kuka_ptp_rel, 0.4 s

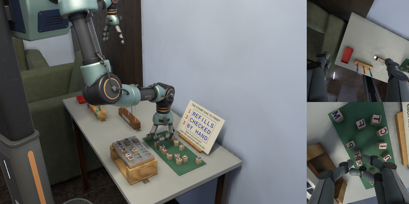R joints -10 19 85 20 -75 38, 350 -363 65, 0 0 -100, 76 -64 0, 5, tips 0 -19 146, 12 18 146, -12 -12 128. L joints 53 0 55 0 -108 90, 657 237 375, 0 0 -100, 0 -100 0, 126, tips 0 75 145, 12 -74 147, -12 -74 147. Torso joints 922. Base. Camera -433 -934 733, 70 56 -44, 62 -78 -1

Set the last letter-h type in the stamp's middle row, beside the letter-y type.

R: PTP_REL {A1 0.95, A2 -0.67, A3 -2.32, A4 -0.52, A5 1.24, A6 -0.71}
R: GRIP(4.4)
L: PTP_REL {A1 0.17, A2 0.01, A3 -0.38, A4 0.01, A5 0.18, A6 0.00}
